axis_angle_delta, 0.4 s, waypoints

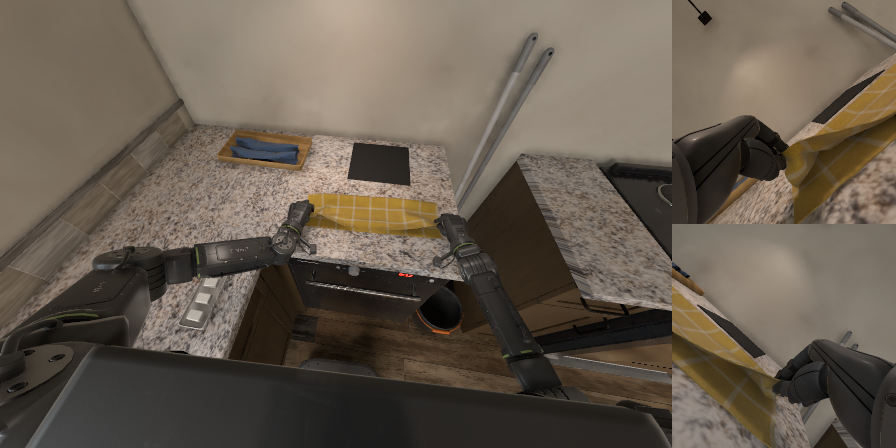R 581 -280 954, 66 9 -74, 73 10 67, 0, tips 14 38 104, 19 44 106, 5 39 104, -10 39 102, -24 40 92. L 587 139 955, 66 -11 -74, -73 12 -67, 0, tips 11 -50 97, 18 -43 104, 2 -45 104, -10 -41 102, -23 -43 92. Base. Head 6 54. Camera 126 7 1543, 58 6 -81, 10 -100 0

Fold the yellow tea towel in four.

right position: -0.5 0.0 -0.9; rotation: 0.17 -0.99 0.02 0.8; thumb: 0.4 3.3 -2.2; index: -0.4 -2.4 -1.2; middle: -0.1 -0.7 -0.4; little: 0.0 0.0 0.0
left position: -0.5 0.0 -1.0; rotation: -0.38 -0.92 -0.03 0.9; thumb: 0.6 -1.4 -0.9; index: -0.1 1.4 -0.7; middle: 0.1 0.8 -0.4; little: 0.0 0.0 0.0
base: 0.0 0.0 0.0
